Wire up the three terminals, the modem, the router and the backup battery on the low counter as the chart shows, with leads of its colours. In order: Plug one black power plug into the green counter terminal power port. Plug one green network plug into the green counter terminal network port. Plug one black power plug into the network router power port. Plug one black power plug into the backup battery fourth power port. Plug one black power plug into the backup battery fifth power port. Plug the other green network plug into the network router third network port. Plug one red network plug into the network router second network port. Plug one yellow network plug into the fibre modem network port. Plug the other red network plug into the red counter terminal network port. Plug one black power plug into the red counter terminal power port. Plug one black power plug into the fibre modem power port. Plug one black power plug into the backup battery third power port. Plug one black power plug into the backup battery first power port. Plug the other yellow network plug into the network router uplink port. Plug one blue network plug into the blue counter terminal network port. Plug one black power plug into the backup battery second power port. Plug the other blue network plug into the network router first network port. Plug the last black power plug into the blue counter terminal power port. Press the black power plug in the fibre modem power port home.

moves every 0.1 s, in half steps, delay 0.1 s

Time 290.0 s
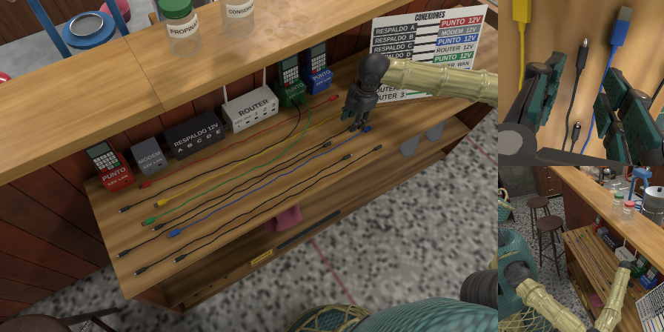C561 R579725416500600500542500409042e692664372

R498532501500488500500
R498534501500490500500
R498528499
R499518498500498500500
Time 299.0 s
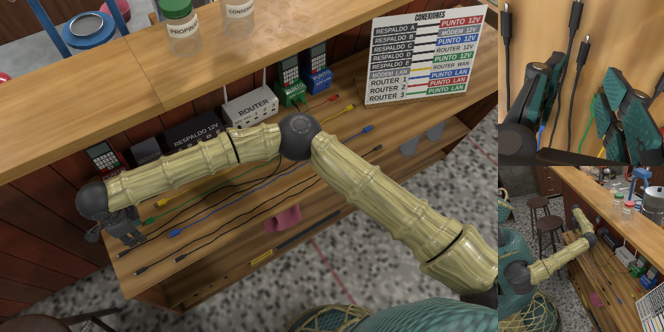C561 R410724320501600500454500589042e524663359

hold
hold
hold
R501512496500498500478
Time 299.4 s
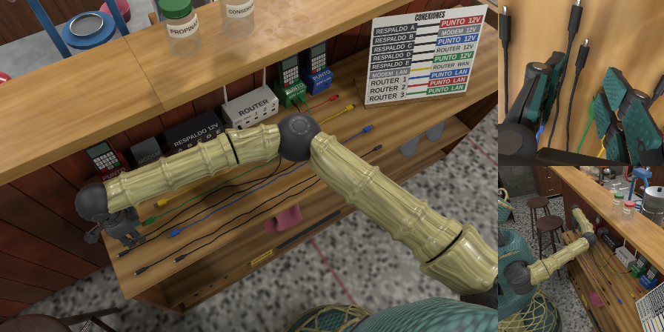C561 R409724319500600500454500589042e524663358

R501526496
R501534496500498500500
R503536497500498500500e501526502
R502530499
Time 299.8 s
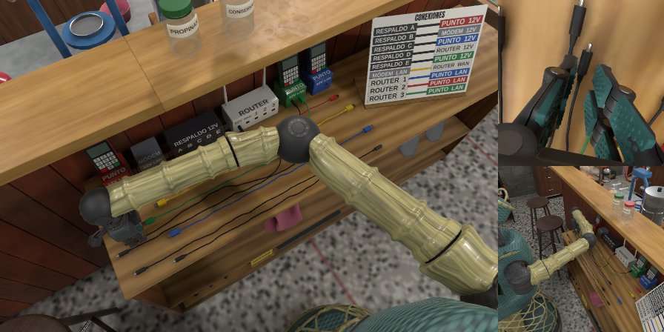C561 R410730319500600500453500588020e524665358

R500520500
R501510498
hold
R500502500
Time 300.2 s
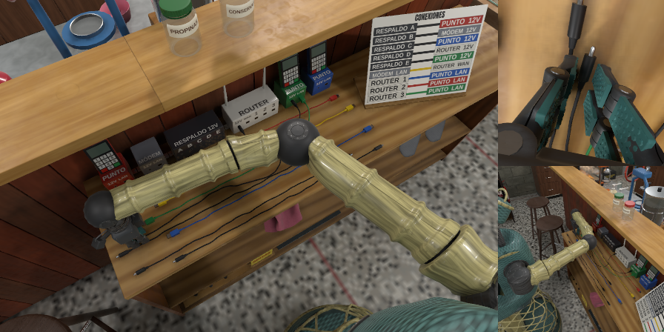C561 R410734319500600500453500588020e524668358

R500502500500500500481
hold
hold
hold
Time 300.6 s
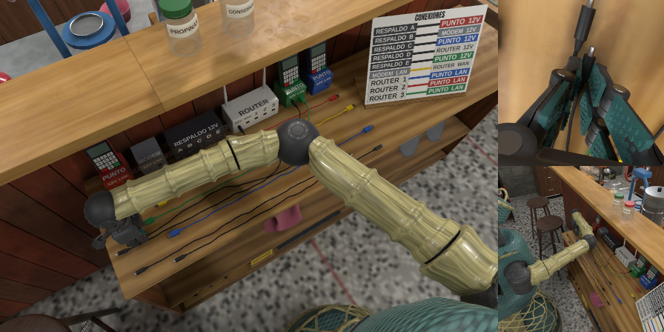C561 R410734319500600500453500588011e524668358

hold
hold
R501484502
R507466506500504500500
R524452517500514500500e523474521
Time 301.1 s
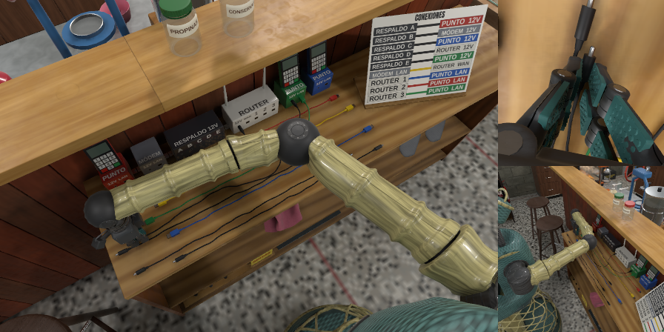C561 R410733319500600500453500588011e524667358

R546446534500524500500e543474540
R567444551498534499500e562472553
R578446560498542499500e576468560
R590460562499548498500e588480563
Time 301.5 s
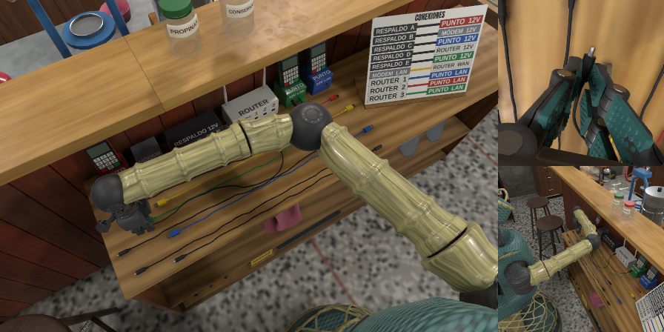C561 R419721326499600500469500595011e533661367

R596468563499552498500e591480560
R599484562501554498500e598488558
R601496561501556498500e598492551
R600500565499556498500e604496549
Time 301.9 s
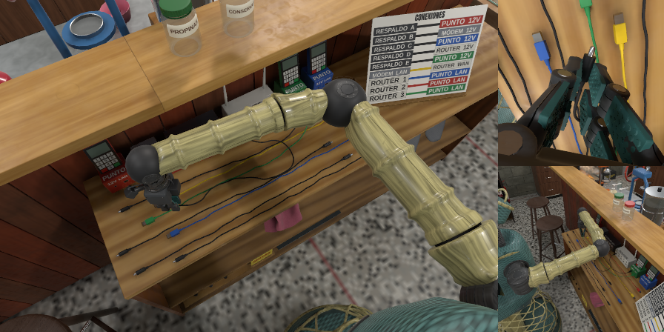C561 R440715339499600500506500600011e554657380

R597506568499558498500e600498542
R581514578499562498500e592500533
R566522588499566498500e580508525
R549526596501566498500e563516520
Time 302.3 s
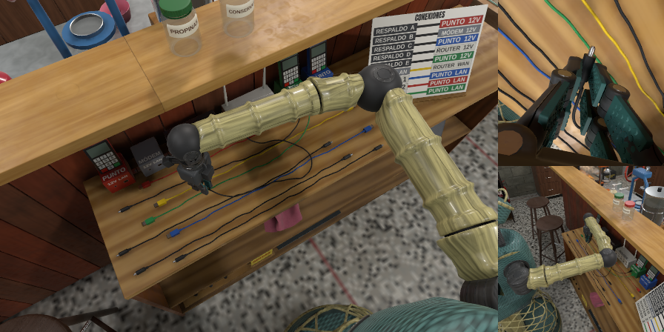C561 R460716355499600500549500587011e576656390

R536530598501560498500e554516516
R521530592500546500500e533514510
R509528582502532501500e517518505
R499520568502518501500
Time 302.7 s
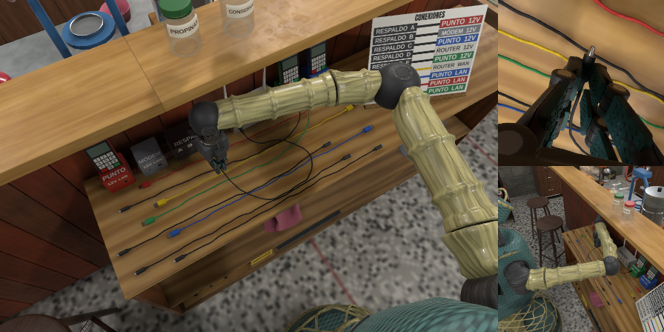C561 R468722376500600499582501558011e587660393

R495518555502508501500
R491510539
R493508525
R497504512
